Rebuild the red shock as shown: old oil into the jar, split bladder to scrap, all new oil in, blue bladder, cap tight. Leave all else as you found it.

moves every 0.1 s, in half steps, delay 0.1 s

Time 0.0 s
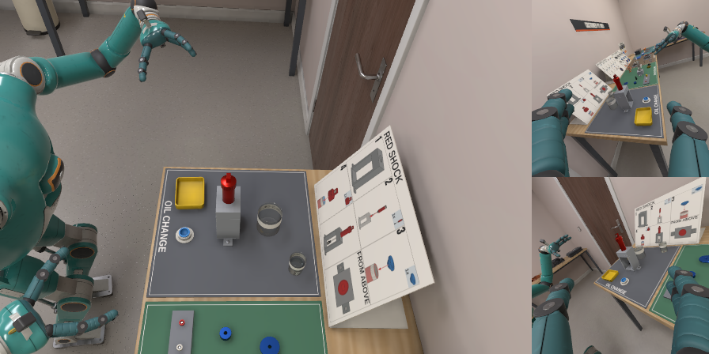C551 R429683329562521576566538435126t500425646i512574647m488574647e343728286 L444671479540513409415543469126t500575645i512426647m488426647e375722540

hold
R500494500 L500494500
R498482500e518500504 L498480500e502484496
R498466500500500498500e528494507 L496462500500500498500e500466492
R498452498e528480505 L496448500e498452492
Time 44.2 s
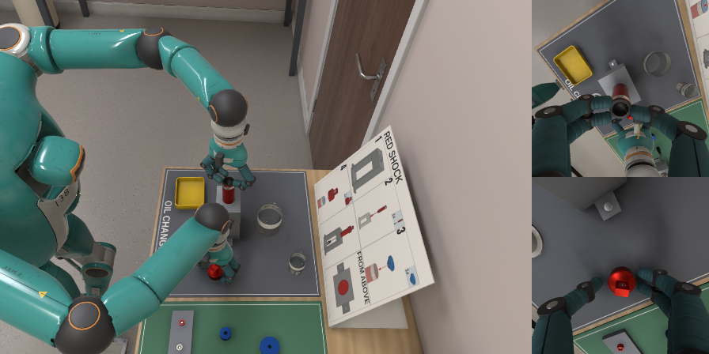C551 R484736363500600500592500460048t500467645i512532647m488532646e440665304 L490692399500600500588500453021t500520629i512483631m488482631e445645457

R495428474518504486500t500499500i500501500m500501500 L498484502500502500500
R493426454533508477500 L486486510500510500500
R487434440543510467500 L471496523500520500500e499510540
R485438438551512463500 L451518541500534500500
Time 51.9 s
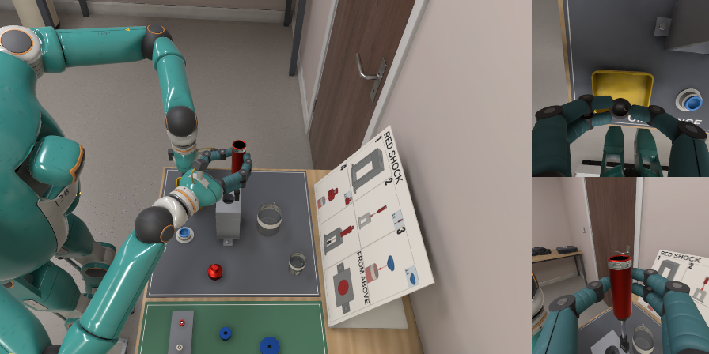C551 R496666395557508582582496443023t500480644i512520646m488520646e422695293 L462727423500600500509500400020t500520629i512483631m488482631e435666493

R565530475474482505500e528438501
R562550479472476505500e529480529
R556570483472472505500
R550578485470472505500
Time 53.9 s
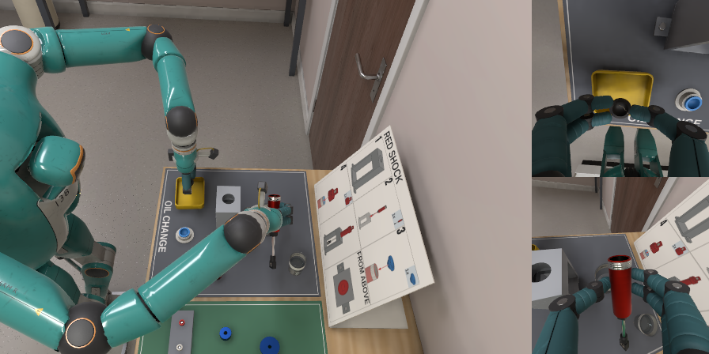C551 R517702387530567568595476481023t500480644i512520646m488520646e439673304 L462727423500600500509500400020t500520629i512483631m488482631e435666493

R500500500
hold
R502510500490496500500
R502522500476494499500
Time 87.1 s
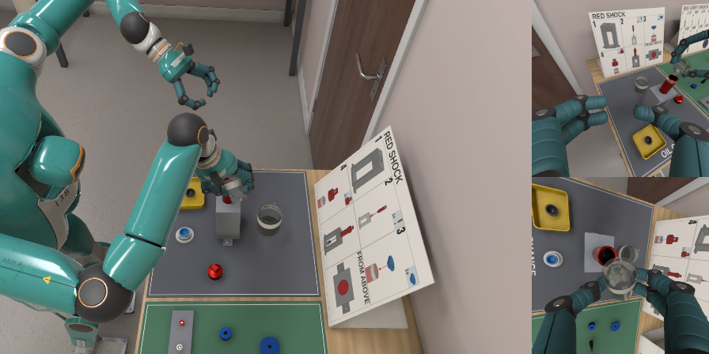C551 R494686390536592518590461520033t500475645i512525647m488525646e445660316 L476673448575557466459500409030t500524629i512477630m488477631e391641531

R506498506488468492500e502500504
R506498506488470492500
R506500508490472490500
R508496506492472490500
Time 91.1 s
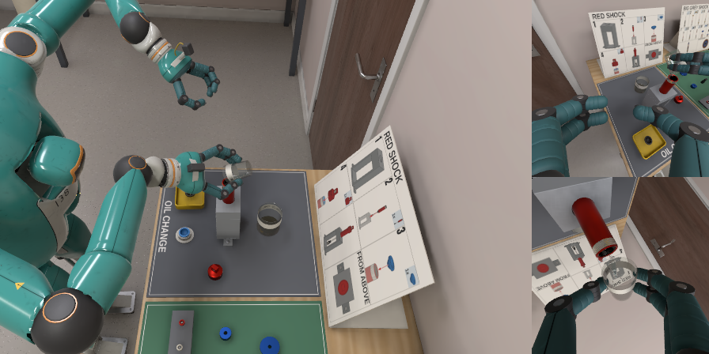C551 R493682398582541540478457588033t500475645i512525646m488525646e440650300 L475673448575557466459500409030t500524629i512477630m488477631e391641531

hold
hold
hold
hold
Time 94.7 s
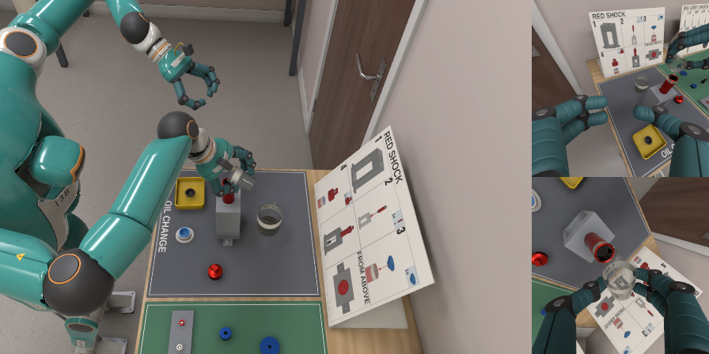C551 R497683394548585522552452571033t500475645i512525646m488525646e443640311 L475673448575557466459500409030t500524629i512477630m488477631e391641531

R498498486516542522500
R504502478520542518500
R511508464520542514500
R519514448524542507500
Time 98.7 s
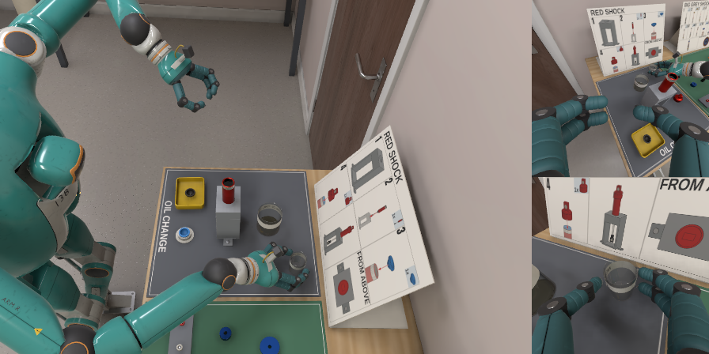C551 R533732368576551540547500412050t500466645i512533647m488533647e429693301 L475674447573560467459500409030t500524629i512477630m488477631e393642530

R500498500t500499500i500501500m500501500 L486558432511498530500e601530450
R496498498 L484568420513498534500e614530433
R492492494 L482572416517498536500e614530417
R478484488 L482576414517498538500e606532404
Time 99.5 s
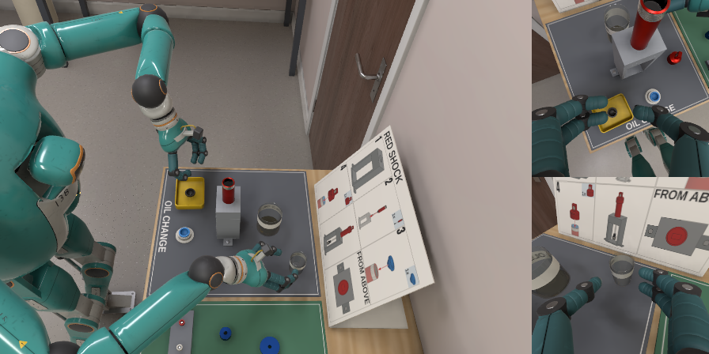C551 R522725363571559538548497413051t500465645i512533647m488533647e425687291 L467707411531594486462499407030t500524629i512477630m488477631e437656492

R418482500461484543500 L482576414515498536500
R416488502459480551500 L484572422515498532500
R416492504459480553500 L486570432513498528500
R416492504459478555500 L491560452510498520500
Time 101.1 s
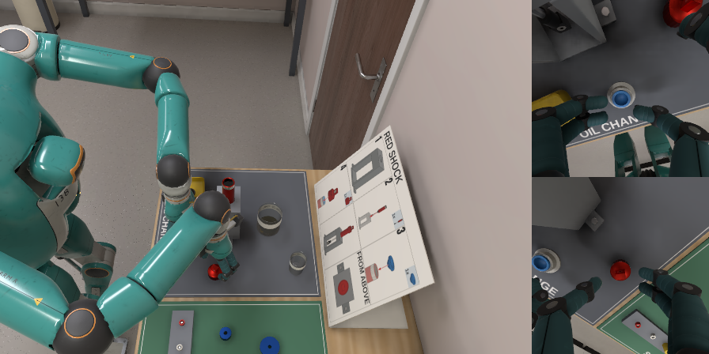C551 R484727363500600500576500435051t500465645i512533647m488533647e440667303 L462732390500600500464500407030t500524629i512477630m488477631e444669462

L504530498
L502522498
L500512500
hold
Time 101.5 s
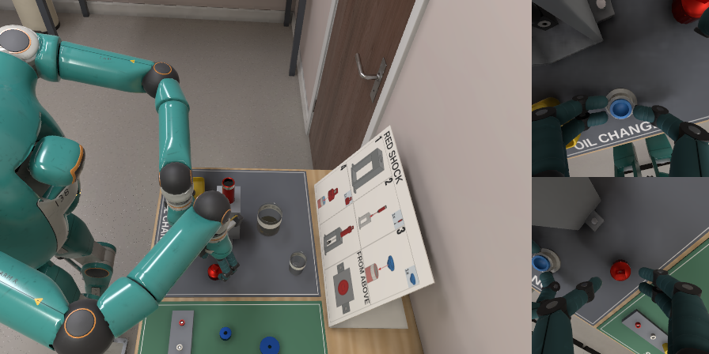C551 R484727363500600500576500435051t500465645i512533647m488533647e440667303 L462738390500600500464500407030t500524629i512477630m488477631e443672461

hold
Lt500496500i500504500m500505499
Lt500489500i500511500m500511499
Lt500498500i500501500m500502499
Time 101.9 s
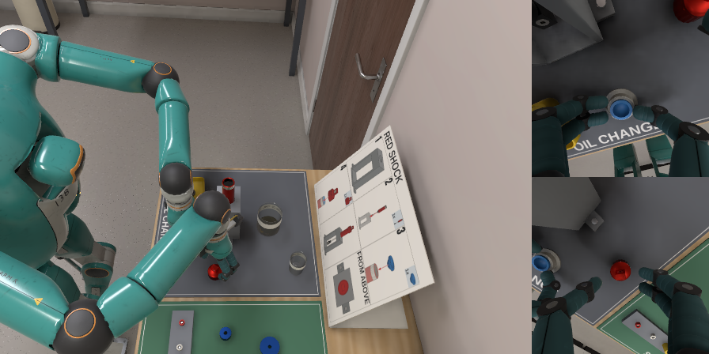C551 R484727363500600500576500435051t500465645i512533647m488533647e440667303 L462738390500600500464500407027t500523629i512478630m488479631e443672461

Lt500500499i500499499m500500499
hold
Lt500498499i500501500m500502500
Lm500502500
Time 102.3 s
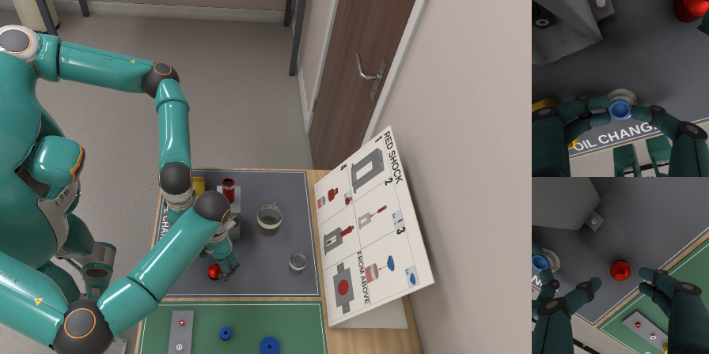C551 R484727363500600500576500435051t500465645i512533647m488533647e440667303 L462738390500600500464500407024t500521629i512480630m488481630e443672461

hold
L500500500
Lt500499500
Lm500501500
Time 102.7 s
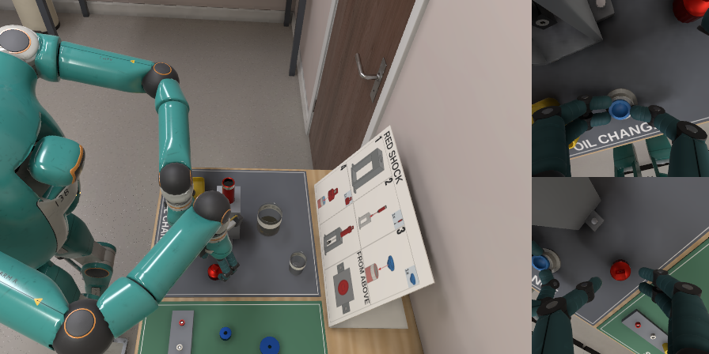C551 R484727363500600500576500435051t500465645i512533647m488533647e440667303 L462738390500600500464500407022t500520629i512482630m488481630e443672461

Lt500501500i500499500m500499500
Lt500503500i500497500m500498500
Lm500497500
Li500497500
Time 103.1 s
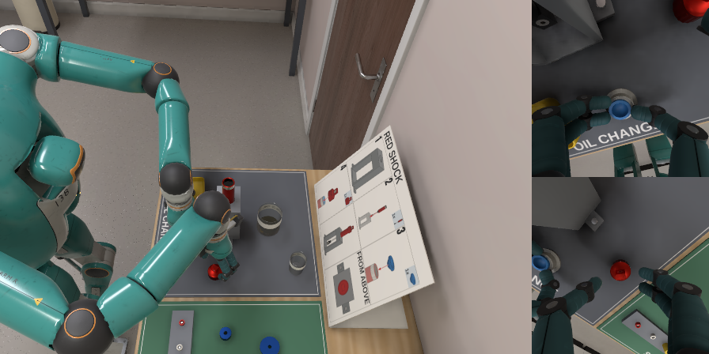C551 R484727363500600500576500435051t500465645i512533647m488533647e440667303 L462738390500600500464500407025t500522629i512480630m488480630e443672461

Lm500498500
hold
Li500499500
L500498500
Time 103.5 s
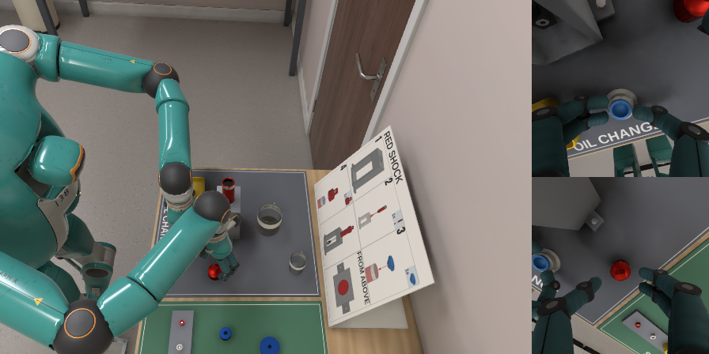C551 R484727363500600500576500435051t500465645i512533647m488533647e440667303 L462738390500600500464500407028t500523629i512478630m488478631e443672461

L500496500t500495500i500504500m500504500
Li500510500m500510500
Lt500495500m500505500
Lt500501500i500505500m500505500
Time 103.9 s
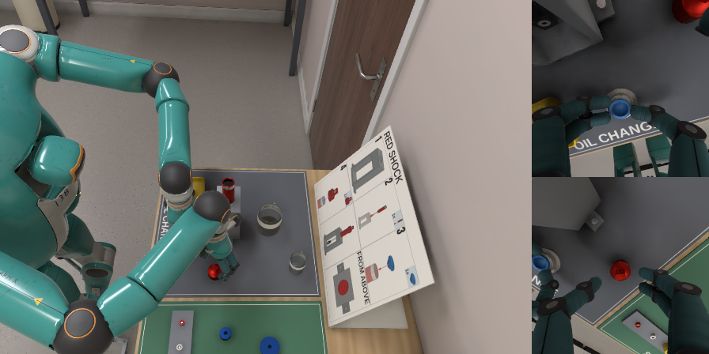C551 R484727363500600500576500435051t500465645i512533647m488533647e440667303 L462737390500600500464500407021t500521630i512483631m488482631e443672461

Li500500499m500501499
Lt500499499i500501499m500502499
Lt500498499
Lt500497499i500502500m500502499
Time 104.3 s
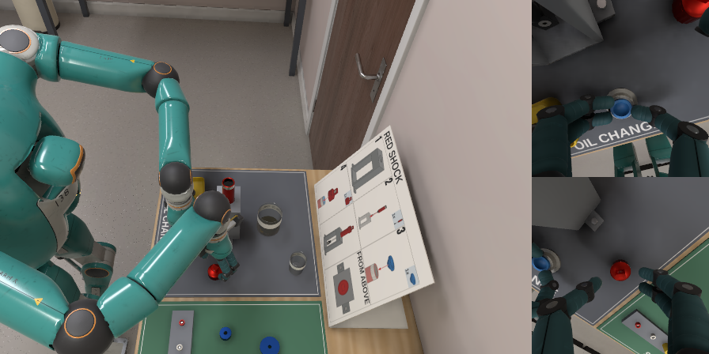C551 R484727363500600500576500435051t500465645i512533647m488533647e440667303 L462737390500600500464500407021t500522630i512485630m488483631e443672461

hold
hold
R498508500 L500498500
R498520502i500499500 L500496500
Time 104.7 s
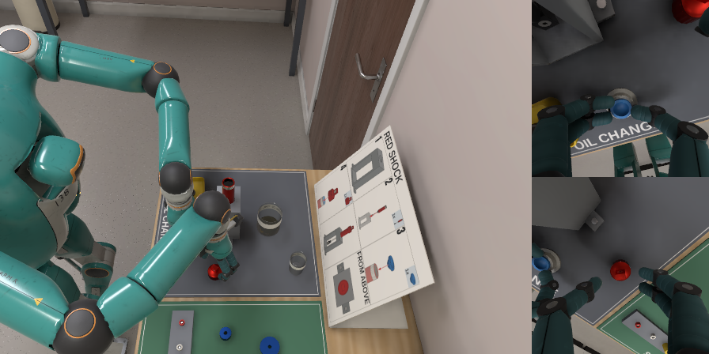C551 R484727363500600500576500435051t500465645i512533647m488533647e440667303 L462737390500600500464500407020t500521630i512485631m488483631e443672461

R498532502t500504499i500497499m500497499 L500488500
R500538502t500503500i500496500m500497500 L498478500500496500500
R500534502i500498500m500498500 L492462502500486500500
R500528502t500505499i500495499m500496499 L486446504500474500500
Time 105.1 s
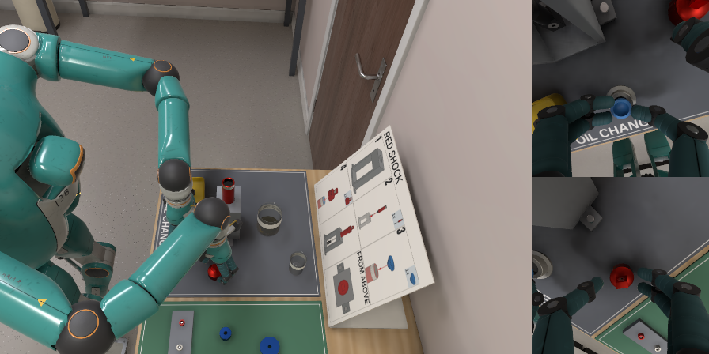C551 R484734364500600500576500435046t500468645i512531647m488531646e439670304 L462734390500600500466500406020t500521630i512485631m488483631e444671462

R500518500t500501500i500499500m500499500 L476430507500458500500
R500512500t500505499i500496499m500496499 L468422509500444502500
Rt500505501i500494501m500494501 L464418509500436502500
Rt500510501i500489501m500489501 L464418509500434500500
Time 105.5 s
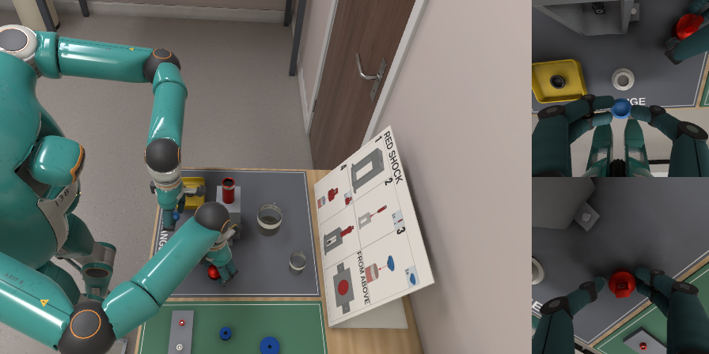C551 R484737364500600500576500435040t500471645i512528646m488529646e439672304 L456718391500600500500500400020t500521630i512485631m488483631e444664464

Rt500510501i500489501m500490501 L476422509500432500500
Rt500501500i500499500m500499500 L496428510500432502500
Rt500504498i500497498m500498498 L526440511502432502500e502452502
Rt500508496i500494497m500494497 L556450511502432500500e500444500
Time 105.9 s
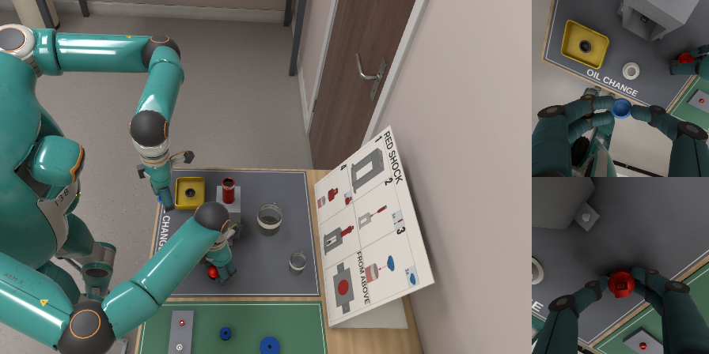C551 R484737364500600500576500435031t500476646i512523648m488524647e439672304 L453702393500600499548500412020t500521630i512485631m488483631e445656467

Rt500510496i500492497m500492497 L574456510500434500500e500454496
Rt500511497i500491498m500491498 L582456510500434500500
R500496500 L584460510500434500500
R500488500i500491498 L584460510500434498500
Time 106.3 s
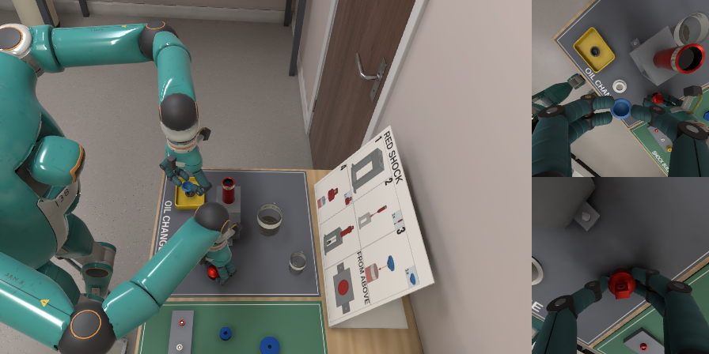C551 R484737364500600500576500435029t500477645i512522647m488524646e439672304 L469692396499600500585501447020t500521630i512485631m488483631e445646466

R500472500 L582462510500436498500i500502498m500502500
R500456498 L576466510500440498500
R502438492500494500500 L560480507500450498500
R502426486500486500500 L542496505502466498500
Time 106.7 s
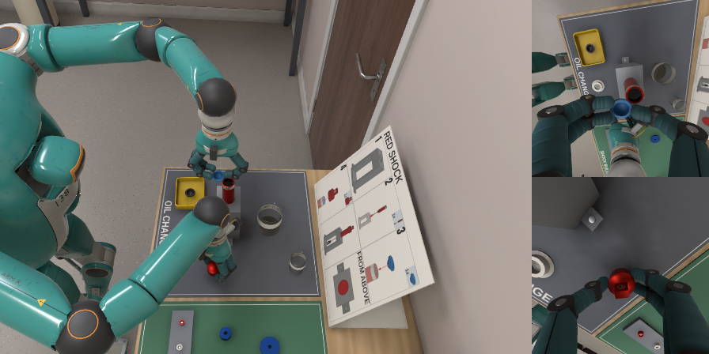C551 R484728363500600500577500436029t500477645i512522647m488523646e440668303 L487684398499600500600501495020t500521630i512485630m488483632e445640458

R502418478500474500500 L522506502500482498500
R505414468500464500500 L508510500
R505414462500460502500 L502510500
R503416462500458502500 L500504500
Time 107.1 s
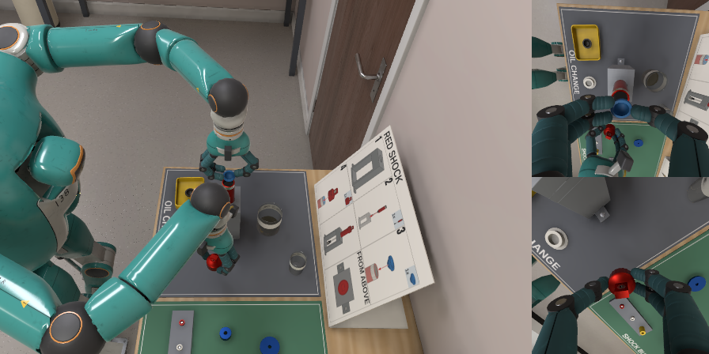C551 R485710357500600500590500456029t500477645i512522647m488523646e438658298 L490686398500600500600500503020t500521630i512485630m488483632e445641456

R503414460500456500500
R505414460500456500500
R505418462500458502500
R503426466500462502500e490452490
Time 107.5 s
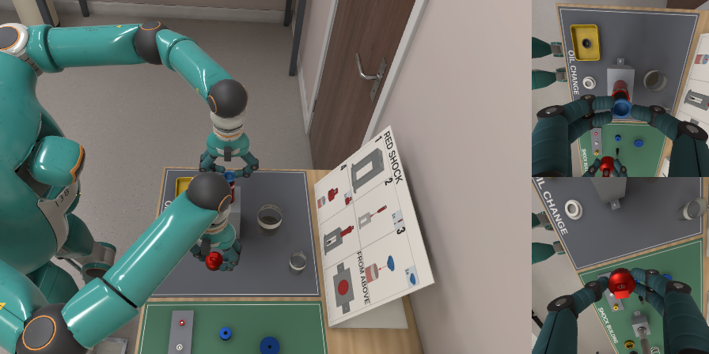C551 R485693349500600500599500484029t500477645i512522647m488523646e437650295 L490686398500600500600500503020t500521630i512485630m488483632e445641456

R503444476500472500500e490452492
R502464484498482500500e492468496
R502484492
R500494498500498500500
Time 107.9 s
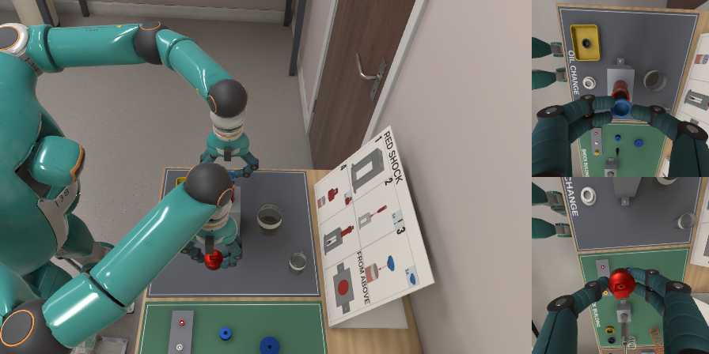C551 R486682344500600500600500503029t500477645i512522647m488523646e435641293 L490686398500600500600500503020t500521630i512485630m488483632e445641456

hold
hold
L500504502
L498510502
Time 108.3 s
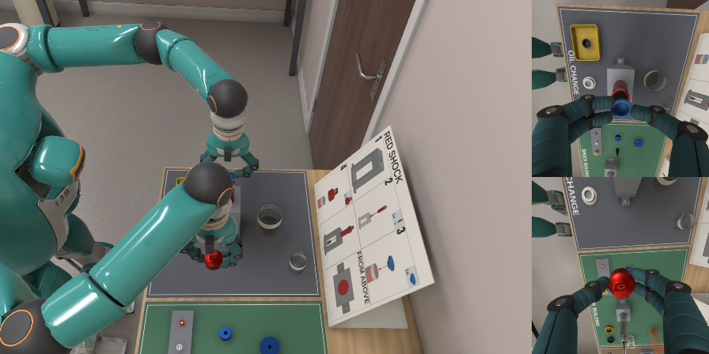C551 R486682344500600500600500503029t500477645i512522647m488523646e434641293 L490686398500600500600500503020t500521630i512485630m488483632e445641456

L498518504
L498520504
L498518504
L498516500
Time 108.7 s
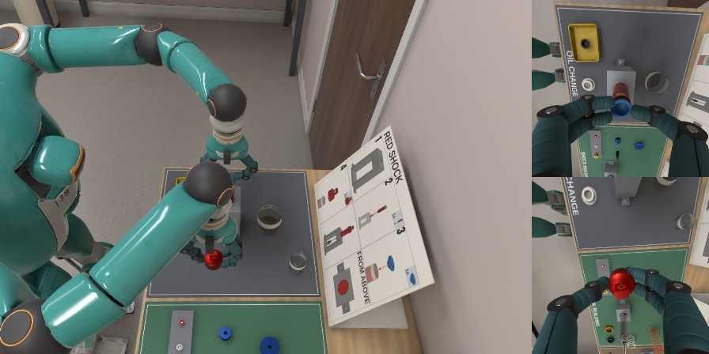C551 R486683344500600500600500503029t500477645i512522647m488523646e434641293 L490690399500600500600500503020t500521630i512485630m488483632e445643458

L500510500
L500506500
hold
L500502500i500501500m500502499
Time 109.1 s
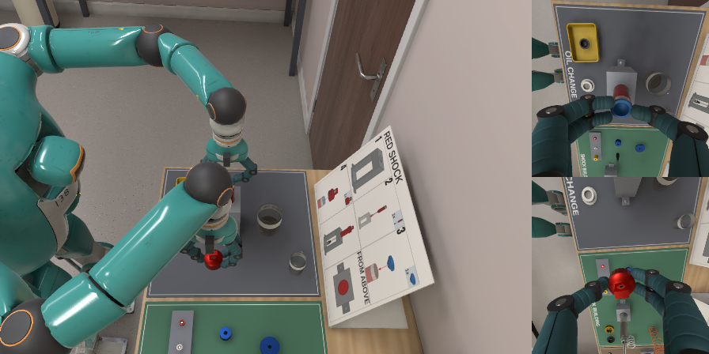C551 R486682344500600500600500503029t500477645i512522647m488523646e434641293 L490691399500600500600500503020t500521630i512485630m488483632e445644458

Lt500499500m500501500
Lt500501500i500499500m500499500
Lt500502500i500498500m500497500
Lt500504500i500496500m500496500
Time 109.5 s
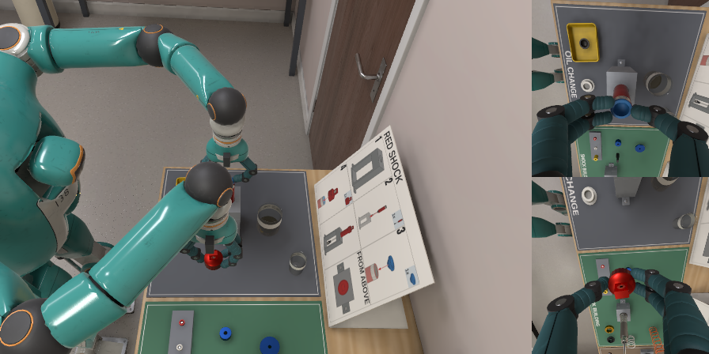C551 R486683344500600500600500503029t500477645i512522647m488523646e434641293 L490692399500600500600500503021t500522630i512485630m488483632e445644458

Lt500505500i500494500m500494500
Lt500502500i500494500
Lm500497499
Lt500499500m500499499
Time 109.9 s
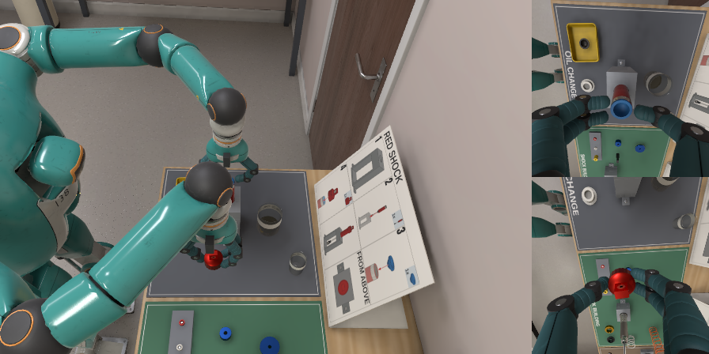C551 R486682344500600500600500503029t500477645i512522647m488523646e434641293 L490692399500600500600500503031t500525630i512478630m488477632e445644458

Lt500499500
hold
hold
Li500499500
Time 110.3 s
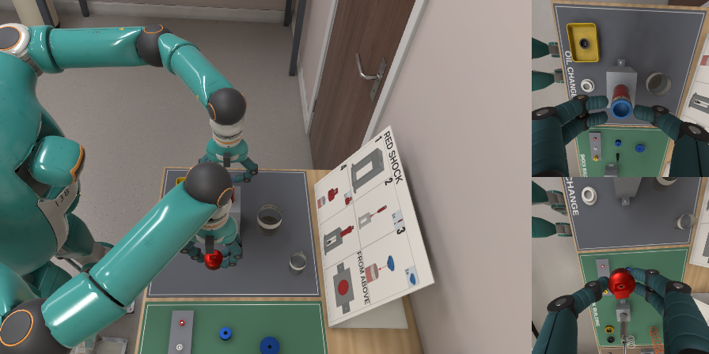C551 R486682344500600500600500503029t500477645i512522647m488523646e434641293 L490692399500600500600500503030t500525630i512477630m488477631e445644458

L500496500
L500490500
L500478500
L500466504500504498500
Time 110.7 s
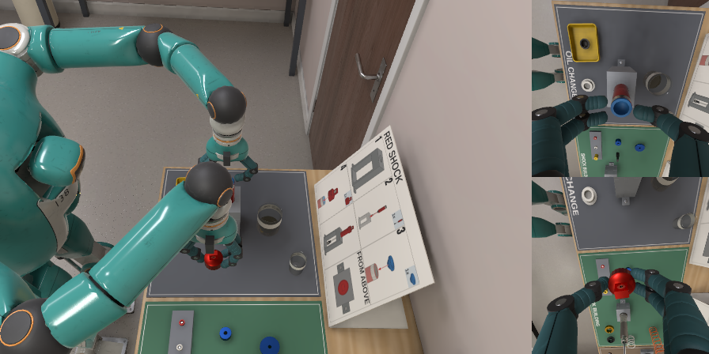C551 R486683344500600500600500503029t500477645i512522647m488523646e434641293 L490690399500600500600500503031t500525630i512477630m488477631e445644458

L496458512500514494500
L494458518498524490500
L491464526496534484500
L489472534494540482500
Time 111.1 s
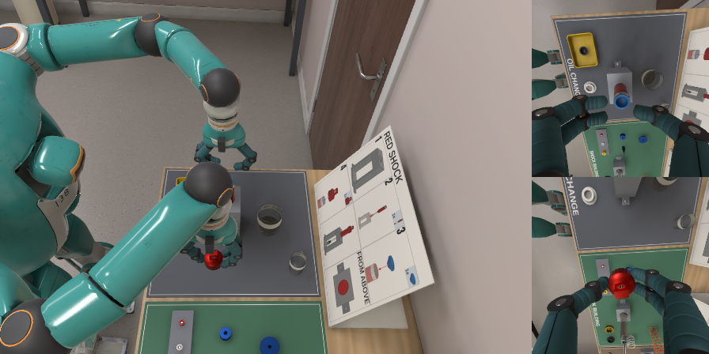C551 R486683344500600500600500503029t500477645i512522647m488523646e434641293 L489681403508600498599492486031t500525630i512477630m488477631e444638465

L487478538496544480500
L487478536498544478500
L489476536500544478500
L489476536500544478500
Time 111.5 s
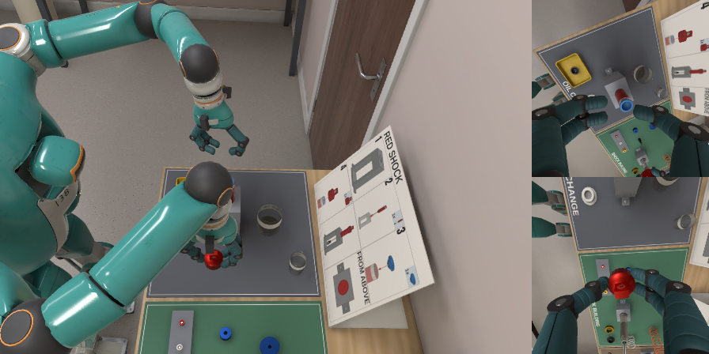C551 R486683344500600500600500503029t500477645i512522647m488523646e434641293 L486676410521597492588478459031t500525630i512477630m488477631e441638477

L489478536502544478500
R500500502 L487478536505542476500
R502500516500500496500 L487476536507542476500
R501498536500500490500 L487478536507542474500
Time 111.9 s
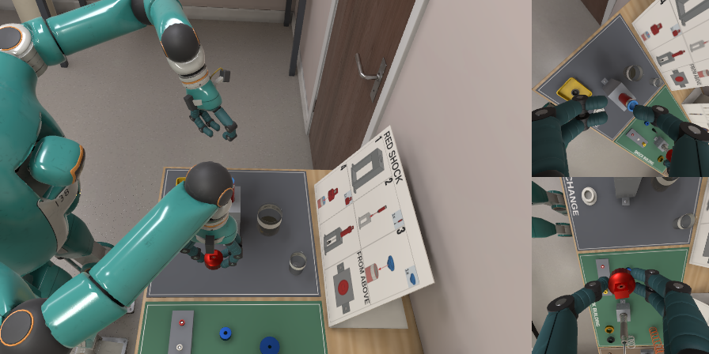C551 R486683346501600500600499503029t500477645i512522647m488523646e435641293 L484670418536592485561464430031t500525630i512477630m488477631e435637493

R501496564500500482500 L489482538509540474500
R500496588501500476500 L489490540511540474500
R500496604501500472500 L487498540513538472500
R500494610501500470500 L487504542513538470500
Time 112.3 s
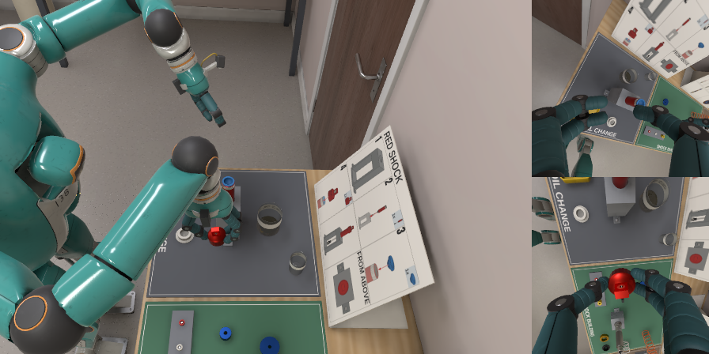C551 R486682360514599500599485503029t500477645i512522647m488523646e437641298 L482667425548586479534461414031t500525630i512477630m488477631e429637502

R500494612501500470500 L487508542515536470500
R500496610501500470500 L487512542517536470500
R500498606503500472500 L487512542517536470500
R500500596503500474500 L487510542517534470500
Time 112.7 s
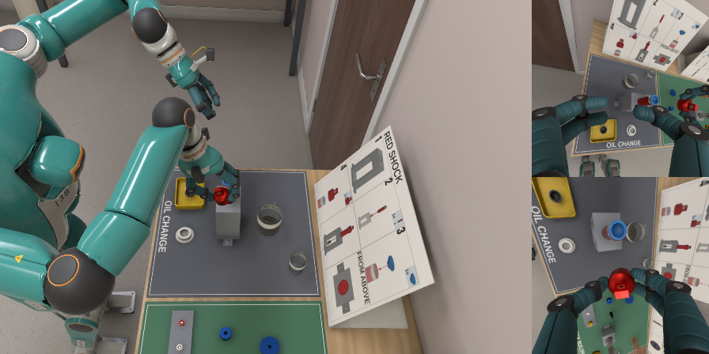C551 R487681384536593500593464503029t500477645i512522647m488523646e443639312 L480669434560576474500468405031t500525630i512477630m488477631e418640515

R500506574500500480500 L487510540519532468500
R499514548500500488500 L487512540521530468500
R500516522502500494500 L487512538521528468500
R500514504 L489510536519526470500
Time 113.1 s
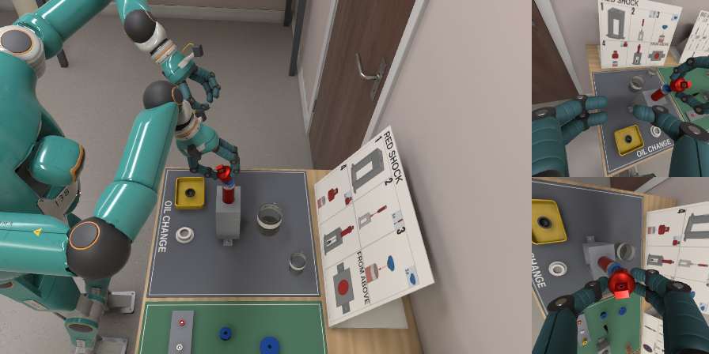C551 R487683398547588501588453502029t500477645i512522647m488523646e446639324 L477671443570565470472486405031t500525630i512477630m488477631e403641525

L491508528514518478500
R500502500 L494504518508512488500
L498502508504506494500
hold
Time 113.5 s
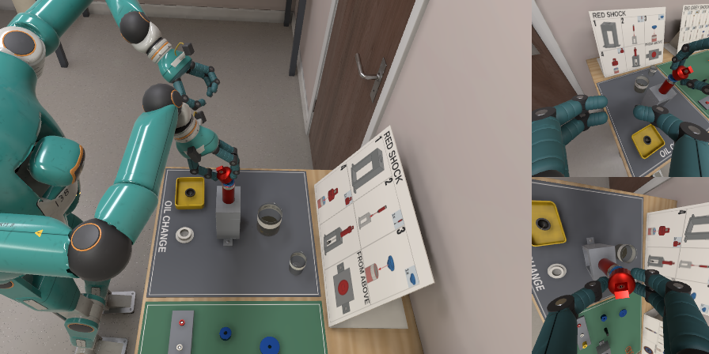C551 R487684399548588502588452502029t500477645i512522647m488523646e446640324 L475672448575557466459500409031t500525630i512477630m488477631e391639530

hold
hold
hold
R500502500t500518493i500487496m500486496
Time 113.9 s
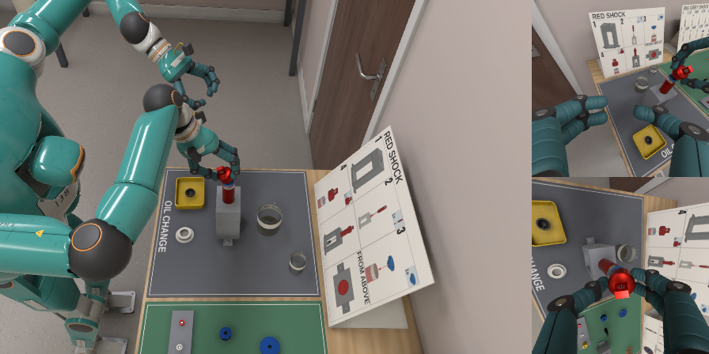C551 R487684399548588502588452502029t500477645i512522647m488523646e446641324 L475672448575557466459500409031t500525630i512477630m488477631e391639530

R500508500t500526488i500481493m500480493
R498512500i500480493
R498512500t500526488i500479492m500479492
R500510500m500478492
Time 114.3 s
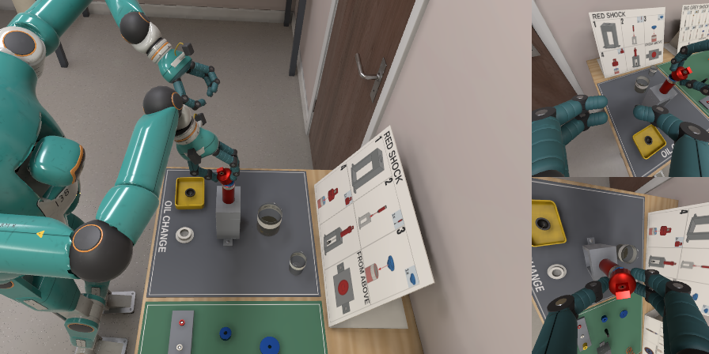C551 R487686399548588502588452502027t500479645i512522647m488523646e447641324 L476673448575557466459500409031t500525630i512477630m488477631e391639530

R500510500
R500508500
R504506500
R508502500500500502500
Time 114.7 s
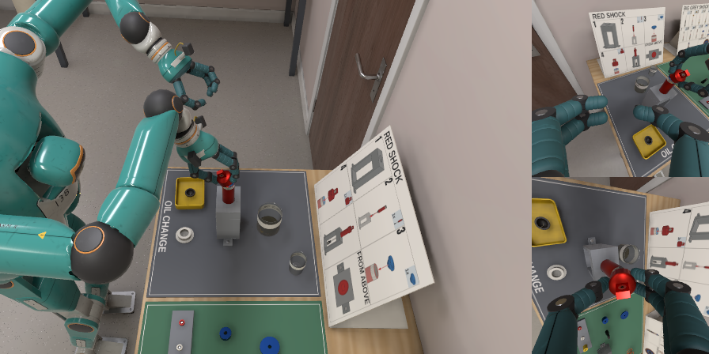C551 R487688399548588502588452502027t500479645i512522647m488523646e447642324 L475672448575557466459500409031t500525630i512477630m488477631e391639530

R510502500498500512500
R512500502499500524500
R512500502499500530500
R510500500499500532500
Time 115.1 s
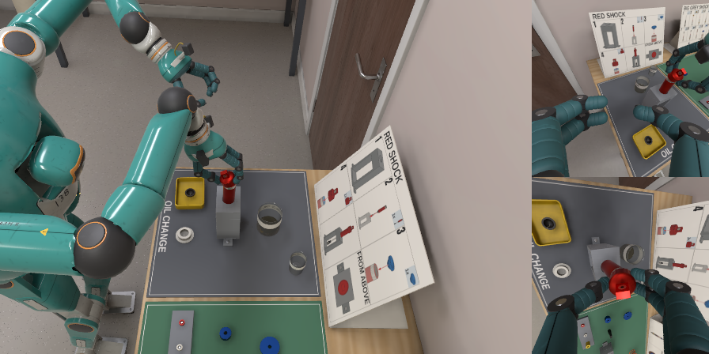C551 R489688399537593501593463502027t500479645i512522647m488523646e447643326 L475672448575557466459500409031t500525630i512477630m488477631e391639530

R508502500499498532500
R508502500499500532500
R506502500499500530500
R504504500499500526500
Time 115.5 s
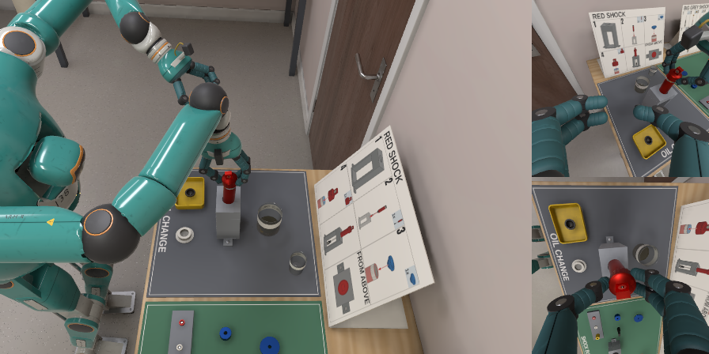C551 R490689399513599500599487503027t500479645i512522647m488523646e448643333 L475672448575557466459500409031t500525630i512477630m488477631e391639530

R504504500500500520500
R502504500500500512500
R500504500
R500504500
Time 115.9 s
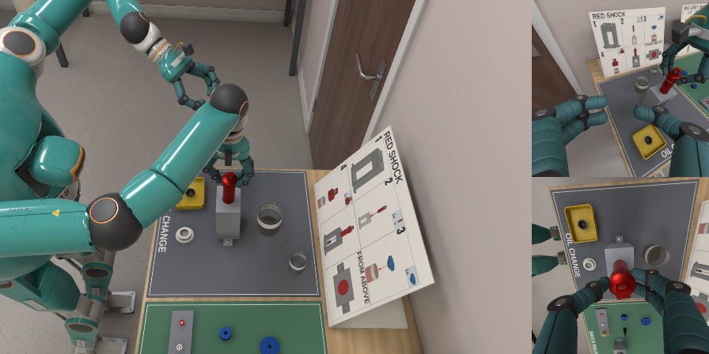C551 R490689399500600500600500503027t500479645i512522647m488523646e448644338 L476672448575557466459500409031t500525630i512477630m488477631e391639530

R500504500500500500500
hold
hold
hold
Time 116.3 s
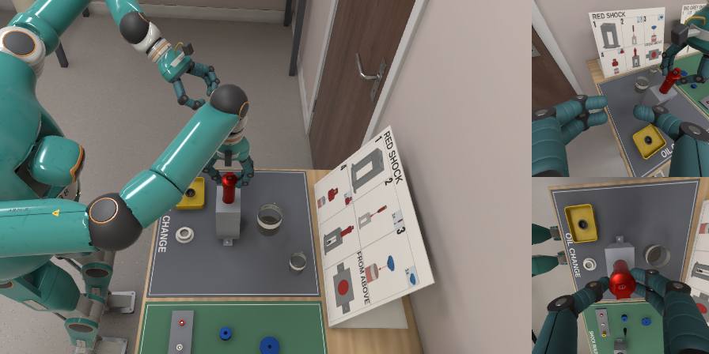C551 R490690399500600500600500503027t500479645i512522646m488523646e448644339 L475672448575557466459500409031t500525630i512477630m488477631e391639530

hold
R500500500500516500500t500522491i500481494m500480494
R502500500500536500500t500520492i500483494m500482494
R502500498500558500500t500519493i500484495m500483495
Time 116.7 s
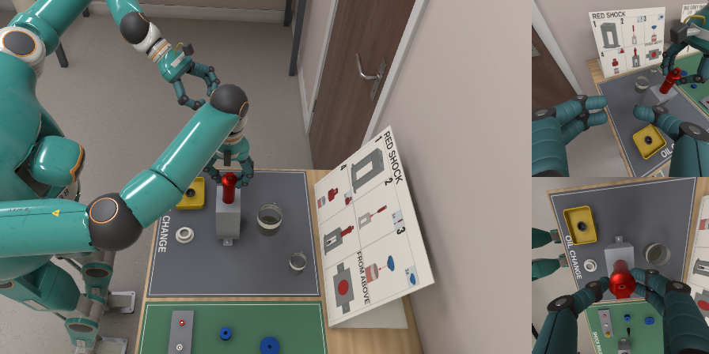C551 R490690399500600500600500495027t500478645i512522647m488523646e448644339 L475673448575557466459500409031t500525630i512477630m488477631e391639530

R502500498500574500500t500518493i500485495m500484495
R502500498498594500500t500517494i500486495
R502500500498608500500i500486496m500485496
R502500500500614500500t500517494
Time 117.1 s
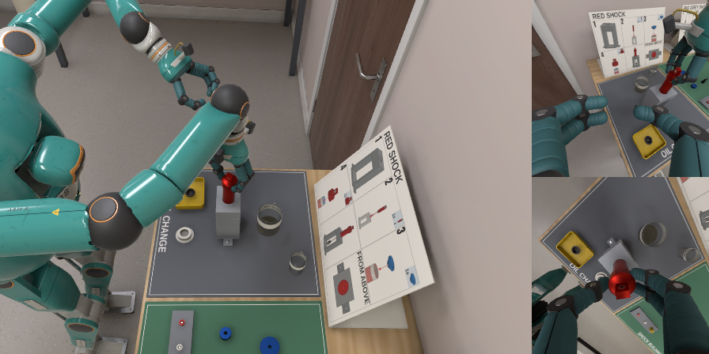C551 R491689398500600500579500438028t500478645i512522647m488523646e448643339 L475672448575557466459500409031t500525630i512477630m488477631e391639530

R502500498500616500500t500516494i500487496
R500500496500616500500
R500500496500616500500
R500500496500616500500
